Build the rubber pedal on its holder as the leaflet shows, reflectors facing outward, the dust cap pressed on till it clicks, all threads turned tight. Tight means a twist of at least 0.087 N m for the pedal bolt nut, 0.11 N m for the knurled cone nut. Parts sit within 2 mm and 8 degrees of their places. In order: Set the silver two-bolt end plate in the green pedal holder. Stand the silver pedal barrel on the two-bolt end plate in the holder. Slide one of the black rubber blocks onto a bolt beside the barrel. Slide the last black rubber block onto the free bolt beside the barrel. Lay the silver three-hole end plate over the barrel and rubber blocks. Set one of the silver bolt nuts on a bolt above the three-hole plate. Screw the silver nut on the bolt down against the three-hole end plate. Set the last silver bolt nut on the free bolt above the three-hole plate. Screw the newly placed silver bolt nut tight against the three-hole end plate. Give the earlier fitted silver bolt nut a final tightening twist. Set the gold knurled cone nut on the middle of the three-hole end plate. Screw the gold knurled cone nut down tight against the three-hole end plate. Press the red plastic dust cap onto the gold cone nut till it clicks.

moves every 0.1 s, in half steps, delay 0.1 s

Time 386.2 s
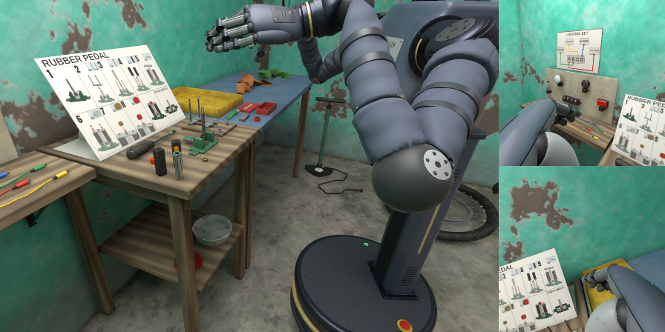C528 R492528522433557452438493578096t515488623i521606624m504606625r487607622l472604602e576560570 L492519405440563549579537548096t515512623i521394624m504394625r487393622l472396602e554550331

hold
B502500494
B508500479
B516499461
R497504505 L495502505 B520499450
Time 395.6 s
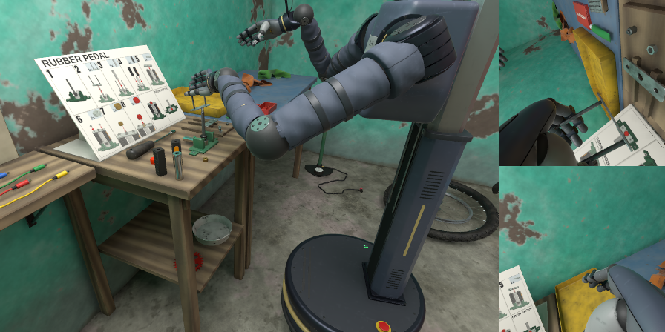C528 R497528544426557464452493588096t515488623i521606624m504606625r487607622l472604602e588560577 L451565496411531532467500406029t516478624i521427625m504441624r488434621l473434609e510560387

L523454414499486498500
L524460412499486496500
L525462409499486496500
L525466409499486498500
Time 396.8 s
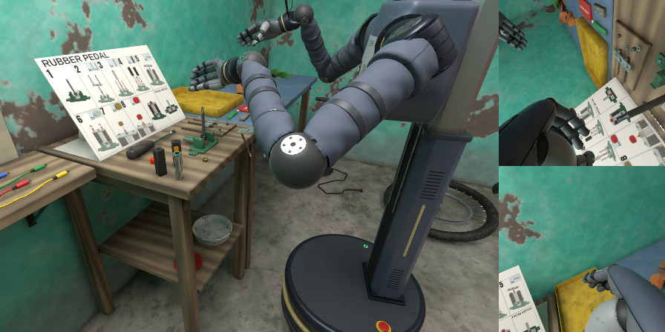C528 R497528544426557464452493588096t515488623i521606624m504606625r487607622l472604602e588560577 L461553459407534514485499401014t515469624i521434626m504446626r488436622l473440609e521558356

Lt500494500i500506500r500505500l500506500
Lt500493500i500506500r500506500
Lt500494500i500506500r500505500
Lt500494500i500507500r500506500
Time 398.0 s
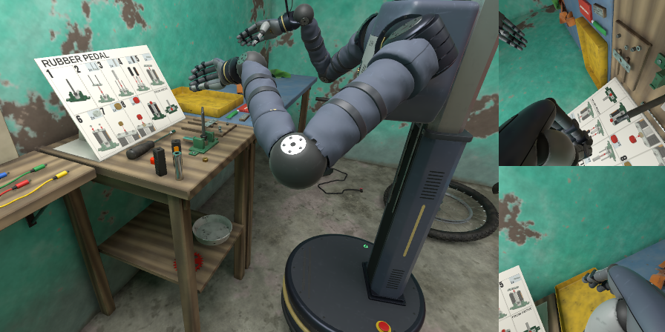C528 R497528544426557464452493588096t515488623i521606624m504606625r487607622l472604602e588560577 L461553459407535514485499401000t514459625i521449626m504450626r488450622l472447609e521558356

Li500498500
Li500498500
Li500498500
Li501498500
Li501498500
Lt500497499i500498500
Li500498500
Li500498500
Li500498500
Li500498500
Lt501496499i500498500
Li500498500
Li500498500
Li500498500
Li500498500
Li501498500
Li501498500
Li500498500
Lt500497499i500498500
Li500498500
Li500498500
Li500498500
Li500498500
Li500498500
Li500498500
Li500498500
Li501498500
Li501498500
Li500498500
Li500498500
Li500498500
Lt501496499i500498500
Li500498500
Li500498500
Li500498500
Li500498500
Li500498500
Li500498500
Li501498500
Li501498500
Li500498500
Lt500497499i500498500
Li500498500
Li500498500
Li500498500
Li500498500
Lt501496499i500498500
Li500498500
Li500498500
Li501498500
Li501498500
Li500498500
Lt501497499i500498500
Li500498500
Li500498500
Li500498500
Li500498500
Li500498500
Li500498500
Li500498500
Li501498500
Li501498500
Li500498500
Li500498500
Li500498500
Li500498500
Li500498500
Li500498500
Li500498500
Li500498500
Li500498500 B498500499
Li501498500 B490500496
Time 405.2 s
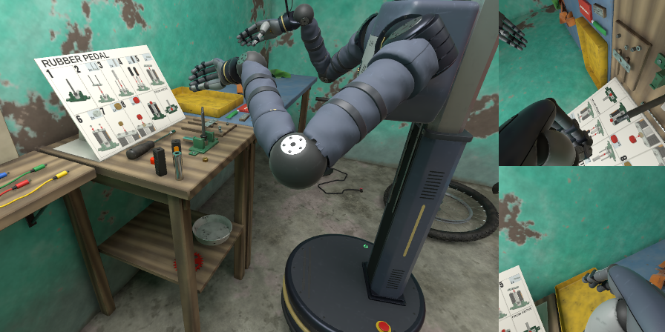C528 R497528544426557464452493588096t515488623i521606624m504606625r487607622l472604602e588560577 L461553460407535514485499401000t514459625i521449626m504450626r488450622l472447609e521558356

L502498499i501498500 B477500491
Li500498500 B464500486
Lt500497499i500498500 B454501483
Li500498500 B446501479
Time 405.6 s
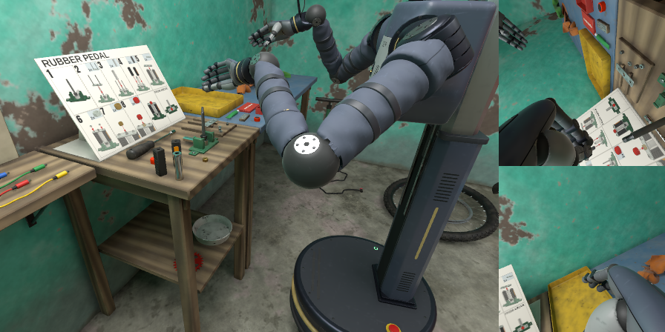C528 R516528546424557468456493590096t515488623i521606624m504606625r487607622l472604602e608560575 L476553463408535518480499402000t514459625i521449626m504450626r488450622l472447609e531558357

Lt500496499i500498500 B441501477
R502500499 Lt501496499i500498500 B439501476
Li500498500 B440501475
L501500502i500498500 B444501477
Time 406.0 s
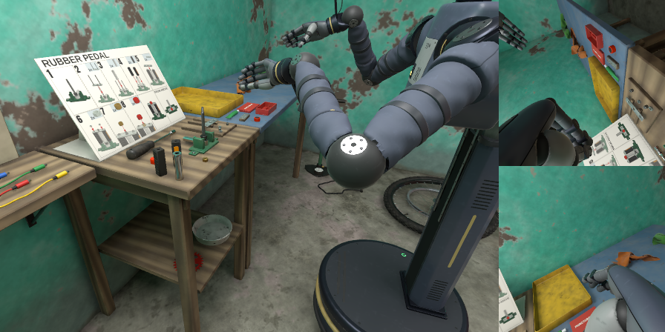C528 R545528547422557473462493592096t515488623i521606624m504606625r487607622l472604602e635560570 L500553466409535524474499403000t514459625i521449626m504450626r488450622l472447609e545558357

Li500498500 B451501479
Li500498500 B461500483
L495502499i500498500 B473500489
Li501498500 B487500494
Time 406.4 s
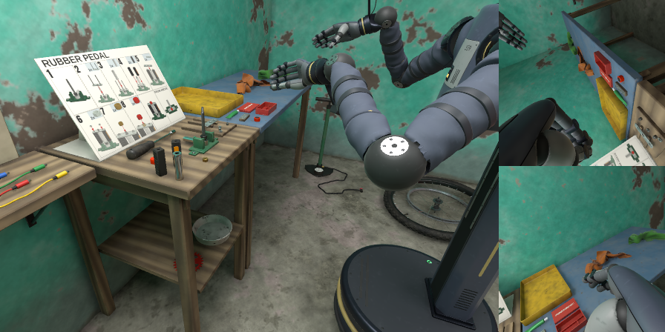C528 R571528545421557477468493594096t515488623i521606624m504606625r487607622l472604602e664560563 L521553468411534529469499405000t514459625i521449626m504450626r488450622l472447609e561558357

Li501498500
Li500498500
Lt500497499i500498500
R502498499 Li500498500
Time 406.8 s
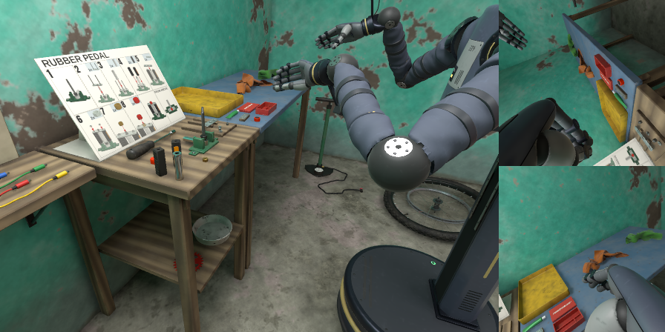C528 R572528546421557478468493595096t515488623i521606624m504606625r487607622l472604602e668560562 L522553468411535529468499405000t514459625i521449626m504450626r488450622l472447609e563558356

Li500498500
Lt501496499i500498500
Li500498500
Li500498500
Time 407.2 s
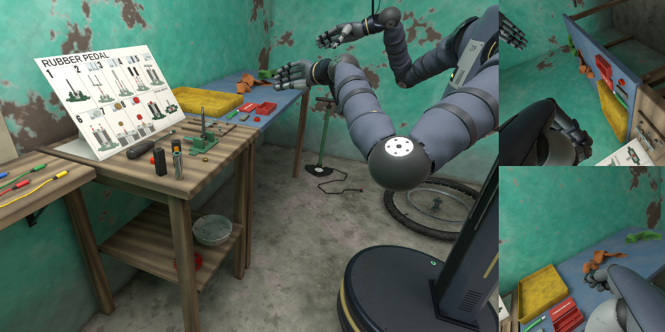C528 R573528546421557478468493595096t515488623i521606624m504606625r487607622l472604602e668560562 L522553468411535530468499405000t514459625i521449626m504450626r488450622l472447609e563558356

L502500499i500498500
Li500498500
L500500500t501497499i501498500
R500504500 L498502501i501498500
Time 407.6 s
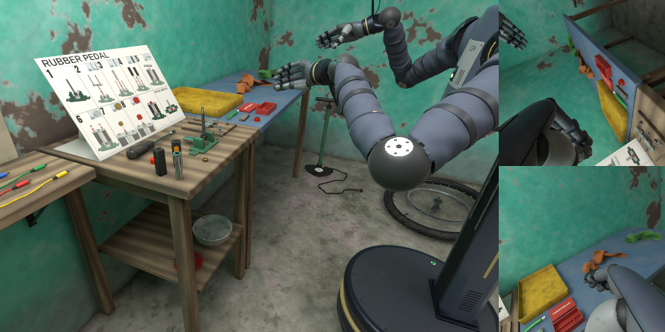C528 R573528546421557478468493595096t515488623i521606624m504606625r487607622l472604602e668560562 L522553468411535530468499405000t514459625i521449626m504450626r488450622l472447609e563558356

R500510500e500510500 L500508500i500498500e500508500
R500516500e498516501 L502516499i500498500e500518500
R500522500e498522501 L500522500i500498500e500524500
R500526500e498528501 L498528501i500498500e498528501
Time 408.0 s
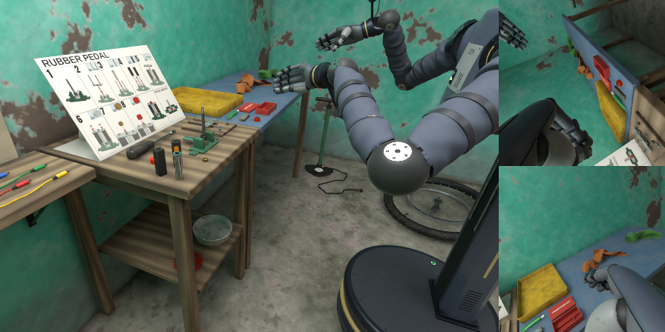C528 R573531546421557478468493595096t515488623i521606624m504606625r487607622l472604602e668562562 L522556468411535530468499405000t514459625i521449626m504450626r488450622l472447609e563560356

R500534500e498534501 L500534500i500498500e500534500
R500540500e500540500 L500538500i500498500e500540500
R500544500e503544498 L500544500i500498500e502542499
R500550500e507546496 L500550500i500498500e503544498
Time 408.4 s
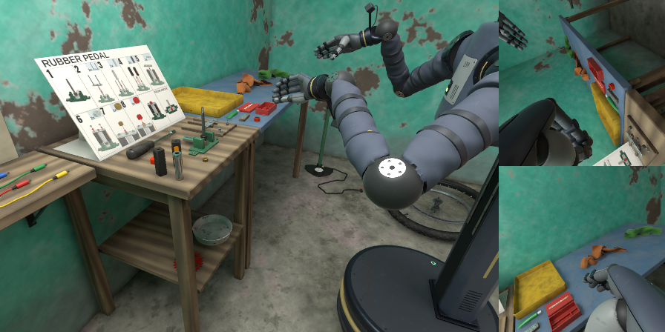C528 R573540546421557478468493595096t515488623i521606624m504606625r487607622l472604602e668572562 L522565468411535530468499405000t514459625i521449626m504450626r488450622l472447609e563570356

R500548500e505544497 L500548500i500498500e503544498
R500542500e502542499 L500542500i501498500e502542499
R500538500e500540500 L500538500i501498500e500540500
R502538499e500540500 L500538500i500498500e500540500
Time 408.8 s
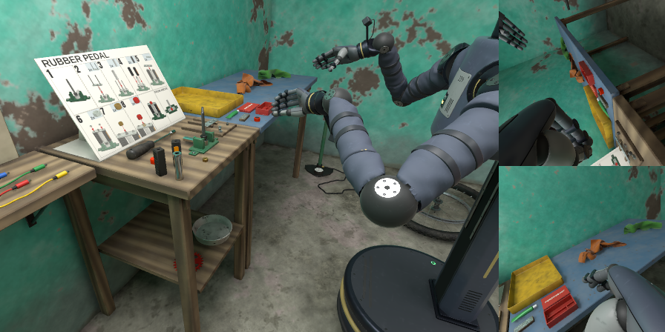C528 R573549546421557478468493595096t515488623i521606624m504606625r487607622l472604602e669579561 L522574468411535530468499405000t514459625i521449626m504450626r488450622l472447609e564577356

R502540499e500540500 L500540500i500498500m500500499e500540500
R500542500e500540500 L500540500i500498500e500540500
R500538500e498538501 L500538500t501496499i500498500e500538500
R500536500e497536502 L500536500i500499500e500538500
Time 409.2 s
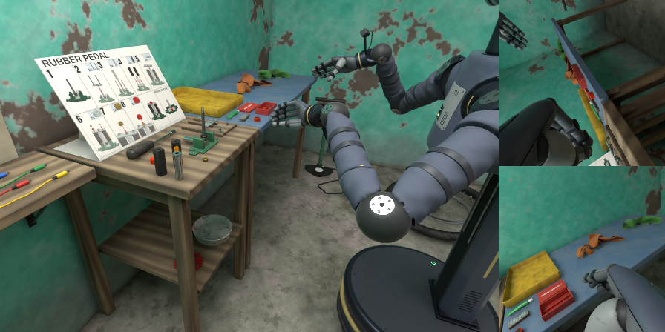C528 R573558546421557478468493595096t515488623i521606624m504606625r487607622l472604602e669588561 L522583468411535530468499405000t514459625i521449626m504450625r488450622l472447609e564586356

R500538500e498540501 L502538499t501495499m500501500e500540500
R500542500e500542500 L502542499e500542500
R500542500e500542500 L500542500t501496499e500542500
R500542500e500542500 L500542500t501497499i500498500e500542500
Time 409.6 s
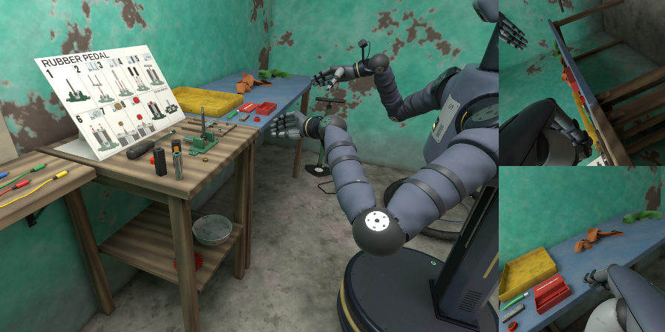C528 R573567546421557478468493595096t515488623i521606624m504606625r487607622l472604602e669597561 L522592468411535530468499405000t514459625i521449626m504450625r488450622l472447609e564595356

R500540500e500542500 L500540500i500498500e500540500
R500538500e500540500 L500540500i500498500e500540500
R500538500e500538500 L500538500i501498500e500538500
R500538500e500538500 L500538500i501498500e500538500
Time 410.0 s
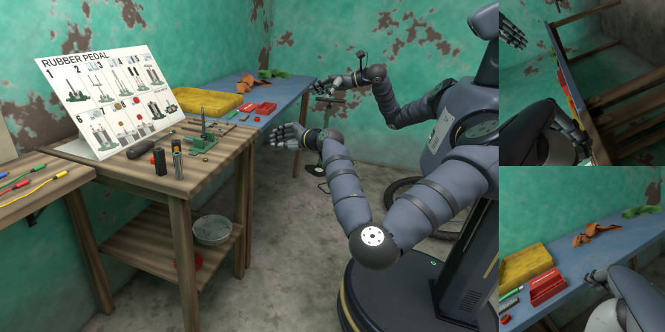C528 R573576546421557478468493595096t515488623i521606624m504606625r487607622l472604602e669606561 L522601468411535530468499405000t514459625i521449626m504450625r488450622l472447609e564604356

R500540500e500538500 L500538500i500498500e500538500
R500540500e500538500 L500538500t500497499e500540500
R500538500e498538501 L500538500i500498500e500540500
R502536499e498538501 L500538500i500498500e500538500
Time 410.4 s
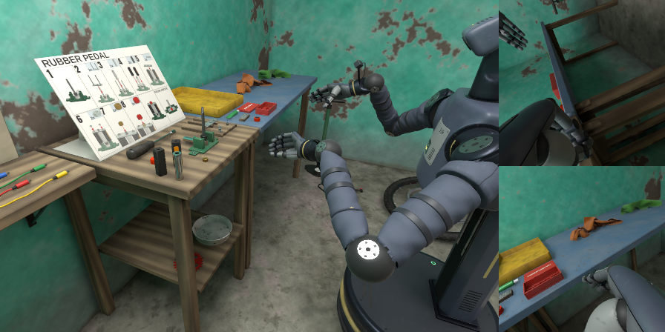C528 R573586546421557478468493595096t515488623i521606624m504606625r487607622l472604602e669617561 L522611468411535530468499405000t514459625i521449626m504450625r488450622l472447609e564615356

R502538499e498538501 L500538500i500498500e500538500
R500540500e500540500 L500540500i500498500e500540500
R500540500e498540501 L500540500i501498500e500540500
R500540500e498540501 L500540500i501498500e500540500
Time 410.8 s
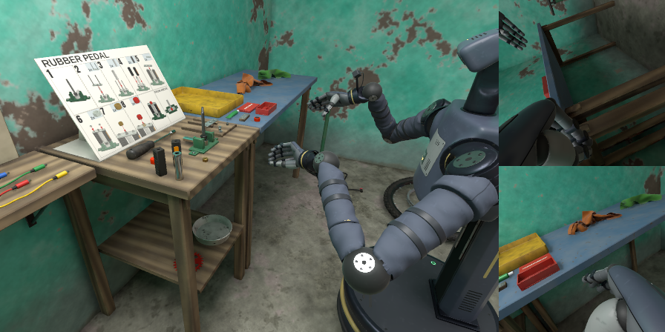C528 R573594546421557478468493595096t515488623i521606624m504606625r487607622l472604602e669624561 L522619468411535530468499405000t514459625i521449626m504450625r488450622l472447609e564621356

R500542500e500542500 L500540500i500498500e500542500
R500542500e500542500 L500542500t501497499i500498500e500542500
R500544500e500542500 L500544500i500498500e502542499
R500542500e500542500 L500542500t501496499i500498500e502542499
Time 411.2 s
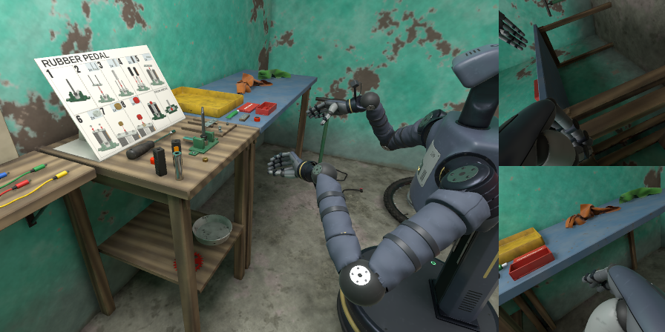C528 R573603546421557478468493595096t515488623i521606624m504606625r487607622l472604602e669633561 L522628468411535530468499405000t514459625i521450626m504450625r488450622l472447609e564630356

R500538500e498540501 L502538499i500498500e500540500
R500538500e498540501 L502538499i500498500e500540500
R500542500e500542500 L500542500i500498500e500542500
R500542500e500542500 L500544500i500498500e500542500
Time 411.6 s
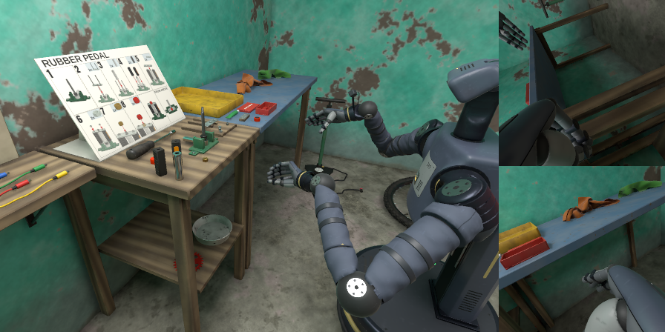C528 R573612546421557478468493595096t515488623i521606624m504606625r487607622l472604602e669642561 L522637468411535530468499405000t514459625i521449626m504450625r488450622l472447609e564640356

R500542500e500542500 L500542500i500498500e500542500
R500540500e500540500 L500540500i501498500e500542500
R500538500e498540501 L500538500i501498500e500540500
R500534500e497538502 L500534500i500498500e498538501
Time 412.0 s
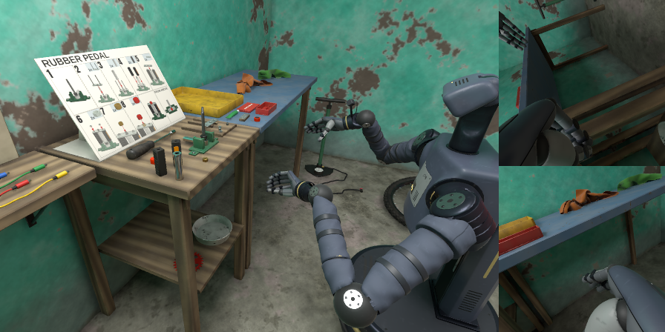C528 R573621546421557478468493595096t515488623i521606624m504606625r487607622l472604602e669651561 L522646468411535530468499405000t514459625i521449626m504450625r488450622l472447609e564649356

R501530497e493534504 L500528500t501497499i500498500e496534500
R502522499e495526503 L500522500i500498500e497526502
R500516500e498516501 L500516500i500498500e500518500
R500510500e500508500 L500510500i500498500e500510500
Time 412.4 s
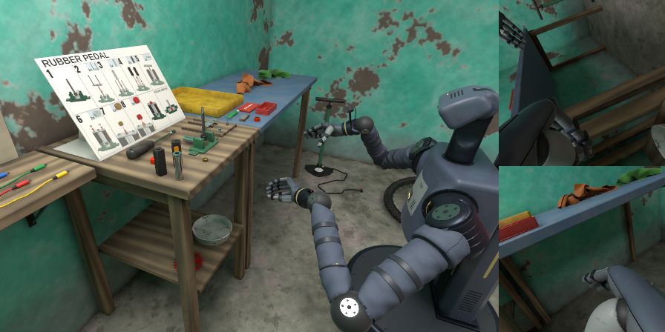C528 R573627546421557478468493595096t515488623i521606624m504606625r487607622l472604602e668659562 L522652468411535530468499405000t514459625i521449626m504450625r488450622l472447609e563656356

R500504500 Li500498500
Li500498500
Li501498500
Li501498500
Li500498500
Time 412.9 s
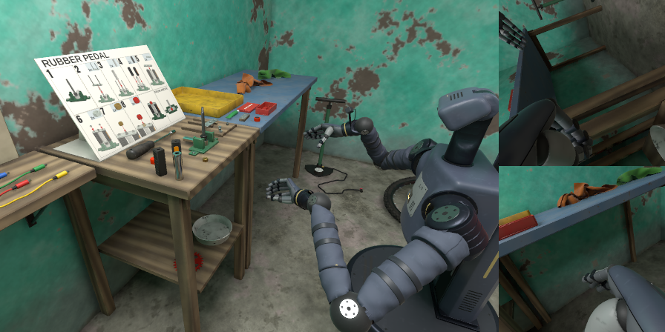C528 R573628546421557478468493595096t515488623i521606624m504606625r487607622l472604602e668660562 L522653468411535530468499405000t514459625i522450626m504450625r488450622l472447609e563658356

Li500498500
R500504500 L500504500i500498500
R500512500e502512499 L500512500i500498500e502510499
R500522500e500524500 L500522500i500498500e500522500
R500534500e498534501 L500532500i500498500e500534500
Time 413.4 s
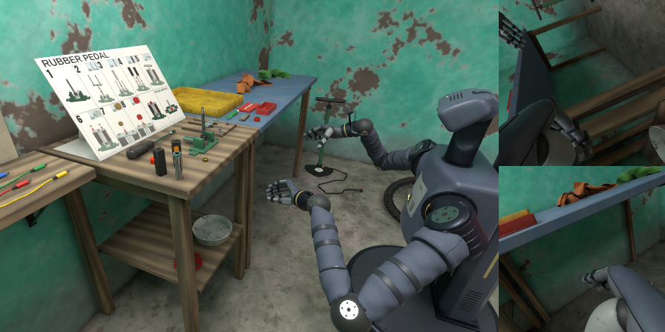C528 R573630546421557478468493595096t515488623i521606624m504606625r487607622l472604602e668661562 L522655468411535530468499405000t514459625i521449626m504450625r488450622l472447609e563658356

R500542500e500542500 L500540500i500498500e500542500
R500550500e503546498 L500548500i500498500e502546499
R500554500e507550496 L500554500i501498500e503548498
R500546500e503546498 L500548500i501498500e502546499
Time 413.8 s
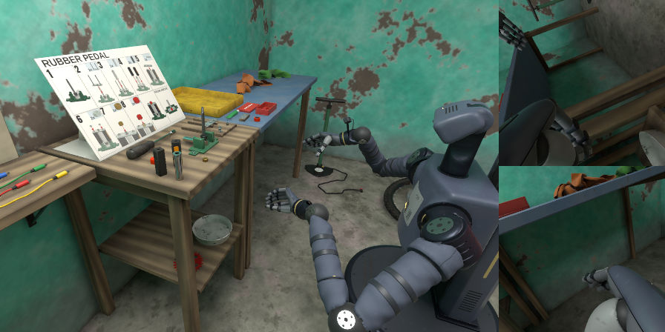C528 R573640546421557478468493595096t515488623i521606624m504606625r487607622l472604602e669670562 L522665468411535530468499405000t514459625i521449626m504450625r488450622l472447609e563667356

R500540500e500542500 L500540500i500498500e500542500
R500540500e500540500 L500540500i500497500e500540500
R500542500e500540500 L500542500i500498500e500540500
R500542500e500542500 L500542500i500498500e500542500
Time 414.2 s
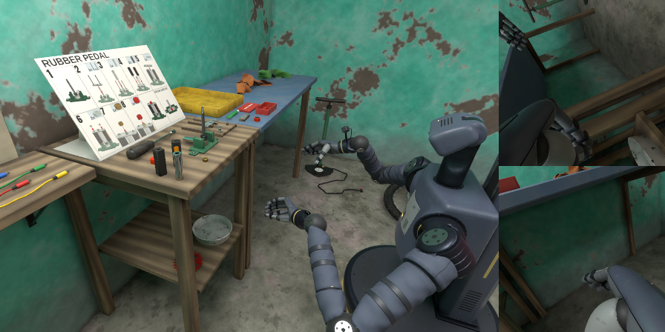C528 R573649546421557478468493595096t515488623i521606624m504606625r487607622l472604602e669679561 L522674468411535530468499405000t514459625i521449626m504450625r488450622l472447609e564677356

R500542500e500542500 L500542500i500498500e500542500
R500542500e500542500 L502542499i500498500e500542500
R500542500e500542500 L500540500i500498500e500542500
R500540500e500542500 L500540500i500498500e500542500
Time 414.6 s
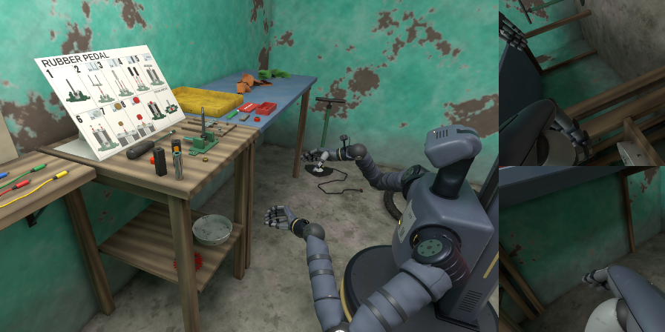C528 R573660546421557478468493595096t515488623i521606624m504606625r487607622l472604602e669691561 L522685468411535530468499405000t514459625i521449626m504450625r488450622l472447609e564689356

R500538500e498540501 L500538500i501498500e500540500
R502540499e500540500 L500540500i501498500e500540500
R502540499e500540500 L500540500i500498500e500540500
R500540500e500540500 L500540500t500497499e500540500
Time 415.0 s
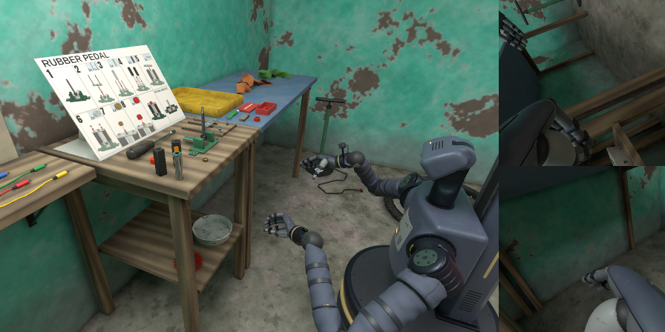C528 R573668546421557478468493595096t515488623i521606624m504606625r487607622l472604602e669698561 L522693468411535530468499405000t514459625i522450626m504450625r488450622l472447609e564696356

R500540500e498540501 L500538500i500498500e500540500
R500536500e497538502 L500536500t501496499i500498500e498540501
R500528500e491534505 L500530500i500498500e497536502
R500518500e493522504 L500518500i500498500e497524502
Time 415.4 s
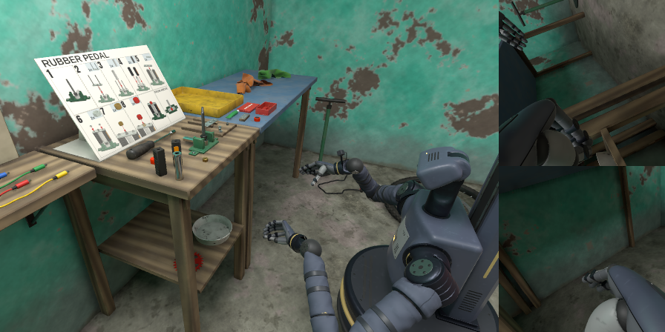C528 R573676546421557478468493595096t515488623i521606624m504606625r487607622l472604602e669707561 L522701468411535530468499405000t514459624i521449626m504450625r488450622l472447609e563704356

R500510500 L500508500i501498500
Li501498500
Li500498500
Lt500497499i500497500
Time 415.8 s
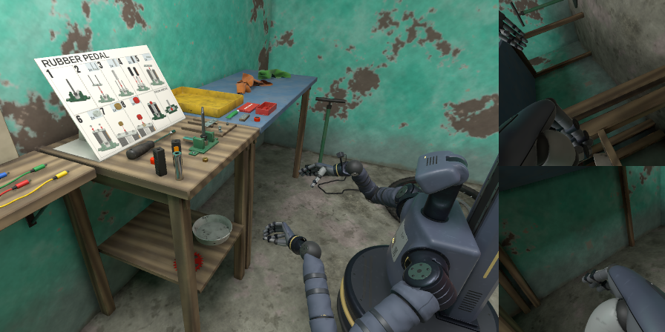C528 R573678546421557478468493595096t515488623i521606624m504606625r487607622l472604602e668710562 L522703468411534530468499405000t514459625i522450626m504450625r488450622l472447609e563708356

R500500500 Li500497500
Li500498500
Li500498500 E505500
Li500498500 E525500
Li500498500 E556501
Lt501496499i500498500 E589502
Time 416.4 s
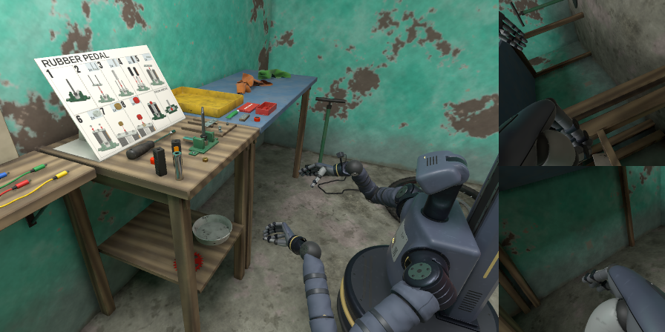C528 R573678546421557478468493595096t515488623i521606624m504606625r487607622l472604602e668710562 L522703468411535530468499405000t514459624i521449626m504450625r488450622l472447609e563708356

Li501498500 E614502
Li501498500 E623503
Li500498500 E616502
Lt501497499i500498500 E593502
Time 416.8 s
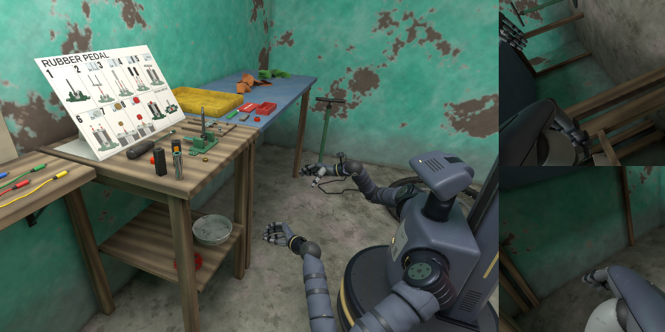C528 R573678546421557478468493595096t515488623i521606624m504606625r487607622l472604602e668710562 L522703468411535530468499405000t514459624i522449626m504450625r488450622l472447609e563708356

Li500498500 E558501
Li500498500
Li500498500
Li500498500
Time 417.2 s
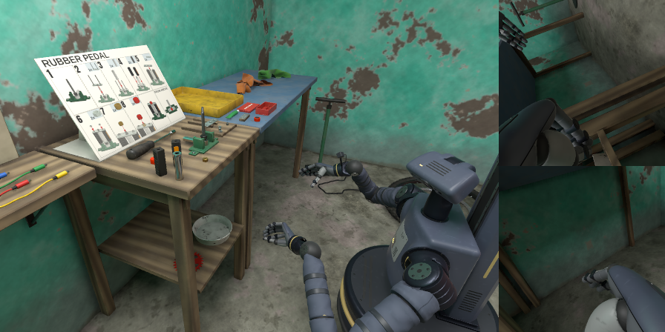C528 R573678546421557478468493595096t515488623i521606624m504606625r487607622l472604602e668710562 L522703468411535530468499405000t514459624i521449626m504450625r488450622l472447609e563708356

Li500498500
Li500498500
Li500498500
Li501498500
Li501498500
Li500498500
Li500498500
Li500498500
Li500498500
Li500498500
Li500498500
Li500498500
Li500498500
Li501498500
Li501498500
Li500498500
Li500498500
Li500498500
Li500498500
Li500498500
Li500498500
Li500498500
Li500498500
Li500498500
Li501498500
L501500498i501498500r500499500
L498508485501494498500t500507501i501489502m500492502r499490502l498491502
L492518467501484498500t500527502i502469503m499472503r499473503l497478503
L487532447503474497500t501537501i502461502m500463501r500463501l500461497
